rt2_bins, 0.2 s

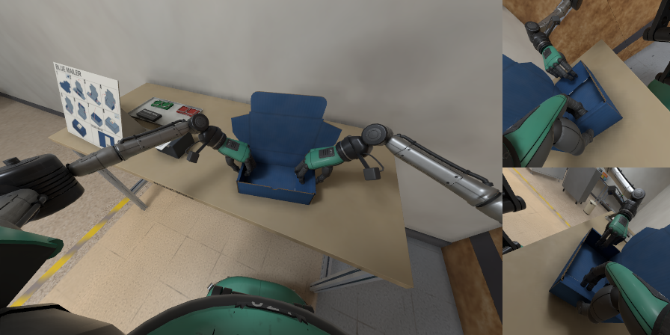R 467 -113 857, 0 1 -100, 5 100 1, 26, tips 15 29 124, 24 69 125, 6 70 125, -10 41 63, -21 40 57. L 478 117 841, 4 -11 -99, 2 99 -11, 8, tips 15 -37 121, 22 -60 124, 5 -59 123, -11 -43 56, -22 -42 51. Base. Head 10 45. Camera 121 15 1311, 62 12 -77, 17 -98 -2

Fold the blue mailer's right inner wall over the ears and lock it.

0 128 127 127 149 127 128 233 128 131 127 127 127 128 128 127 128 128 128 128 128 128 128 128 128 128 128 128 128 255 128 128 128 128 128 128 128 128 128 128 128 128 128 128 128 128 128 128 128 128
